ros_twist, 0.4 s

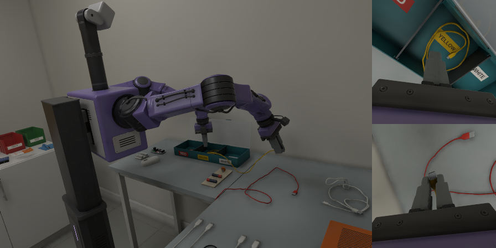R 560 -468 151, 30 -22 -93, -95 -13 -28, 14. L 572 -9 74, 3 1 -100, 69 -72 2, 0. Base. Camera -336 -1012 573, 60 76 -26, 76 -64 -12

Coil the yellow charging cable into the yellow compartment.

right_twist: {linear: {x: 0.000, y: 0.000, z: 0.000}, angular: {x: 0.00, y: 0.00, z: 0.00}}
right_gripper: {position: 0.000}
left_twist: {linear: {x: 0.004, y: -0.015, z: 0.005}, angular: {x: -0.01, y: 0.04, z: 1.67}}
left_gripper: {position: 0.000}
cmd_vel: {linear: {x: 0.000, y: 0.000}, angular: {z: 0.000}}
